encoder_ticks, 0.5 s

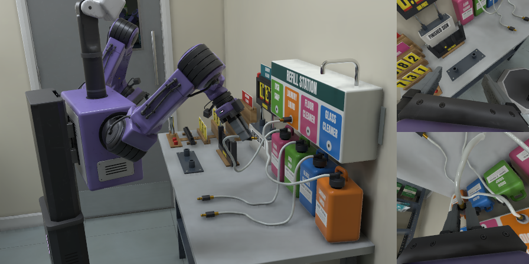R joints 145 31 50 118 66 104 -90, 474 -204 269, 34 -47 -82, 80 60 0, 18. L joints 151 -9 -61 138 -131 99 153, 355 378 229, 59 -46 -66, -79 -49 -36, 94. Torso joints 688. Base. Camera -217 -1312 716, 40 86 -31, 90 -44 -5
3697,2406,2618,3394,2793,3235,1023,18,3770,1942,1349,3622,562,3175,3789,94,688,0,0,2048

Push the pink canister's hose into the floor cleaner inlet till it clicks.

3745,2655,2531,3374,2763,2970,574,0,3769,1943,1349,3621,563,3174,3789,94,688,0,0,2048
